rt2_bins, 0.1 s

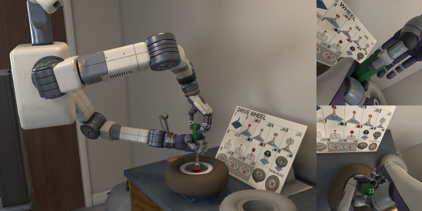R 587 -47 1108, -29 17 -94, 81 -48 -34, 25, tips 16 28 124, 22 67 125, 4 68 125, -12 62 122, -28 64 109. L 599 -105 1053, 22 -97 -3, -97 -22 5, 11, tips 15 -7 124, 20 -31 83, 5 -33 82, -9 -30 79, -18 -33 71. Base. Camera 86 -1429 1562, 24 94 -24, 96 -26 -6

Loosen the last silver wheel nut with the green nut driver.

0 128 128 128 129 128 171 230 128 125 130 128 130 129 128 128 128 128 128 128 128 128 128 128 128 128 128 128 128 227 128 128 128 128 128 128 128 128 128 128 128 128 128 128 128 128 128 128
